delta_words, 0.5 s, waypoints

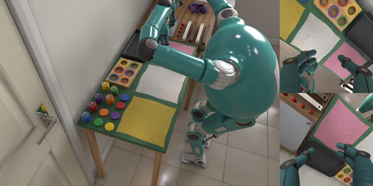R 187 814 1292, 0 100 0, 32 0 -95, 56, tips 0 -39 146, 12 34 147, -12 34 147. L 123 788 1024, 0 100 -1, -28 1 96, 56, tips 0 39 146, 12 -34 147, -12 -34 147. Base. Camera 1009, 1 76 65, 100 -1 0

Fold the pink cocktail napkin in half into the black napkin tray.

R right 46 down 32 away 2 ccw 20 close 6t500505500i500499500m500499500 L right 48 down 34 away 68 ccw 19 close 6t500495499i500501500m500501500 B500500500
